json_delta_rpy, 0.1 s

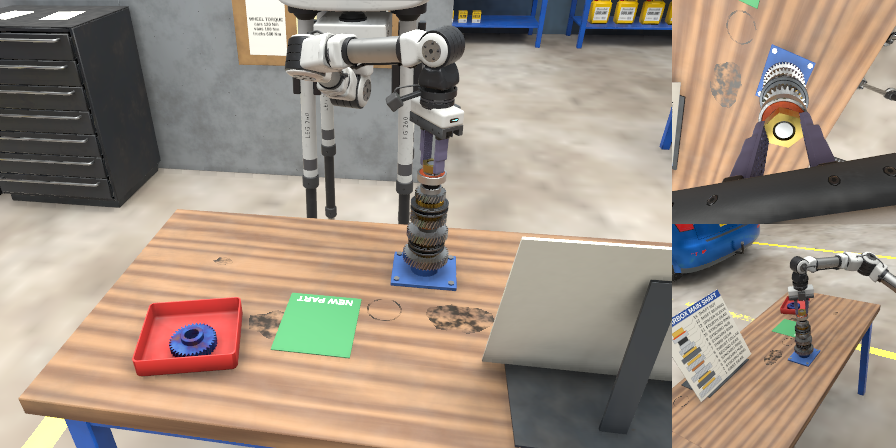R 758 247 268, 0 0 -100, -82 -58 0, 35. Base. Camera 1751 242 726, -84 -16 -52, -18 98 -2

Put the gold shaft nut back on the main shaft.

{"arm": {"rotation": {"roll": 0.0, "pitch": 0.0, "yaw": -8.8}, "grip": 0.00}}
